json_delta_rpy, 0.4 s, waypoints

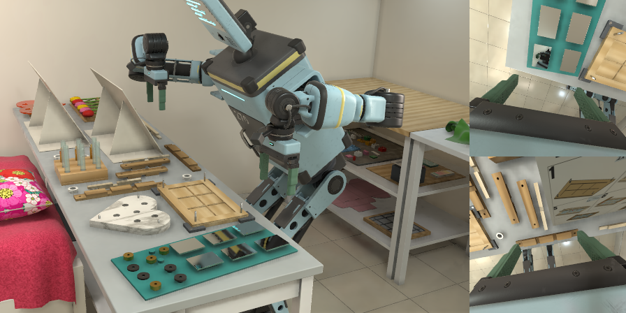R 397 -171 213, 0 0 -100, 0 -100 0, 110. L 333 547 170, 2 2 -100, 6 -100 -1, 110. Base. Camera 1070 1692 727, -44 -83 -34, -89 46 3

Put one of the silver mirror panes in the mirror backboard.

{"right": {"position": {"x": 0.0, "y": 0.0, "z": 0.1}}, "left": {"position": {"x": -14.3, "y": 28.7, "z": -28.9}, "rotation": {"roll": -1.0, "pitch": 0.6, "yaw": 1.8}}, "base": {"forward": -0.1, "left": -0.1, "turn_left": 0.0}}
